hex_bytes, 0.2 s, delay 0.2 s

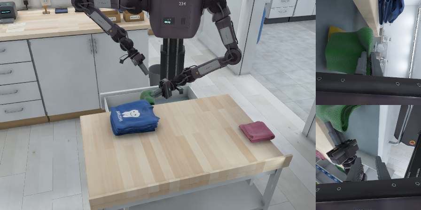R -56 855 1599, 59 73 -34, -23 56 80, 30. L -16 915 1429, -79 18 -58, -18 -98 -6, 7. Base. Camera 1713, 1 56 83, 100 -2 0

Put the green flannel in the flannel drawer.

800800800800800800BAF7FF76581082981D80EF60800800800
